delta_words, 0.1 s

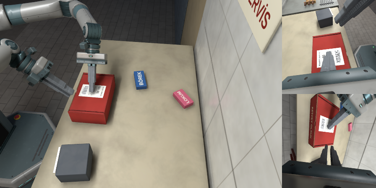R -286 640 566, 67 74 -6, 73 -68 -6, 12. L -220 717 655, -5 79 -61, -100 0 8, 0. Base. Camera 815, 1 75 66, 100 -1 0

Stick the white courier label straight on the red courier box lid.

R right 4 up 22 near 45 tipaway 1 tipleft 6 L left 3 down 2 tipaway 0 B500500500
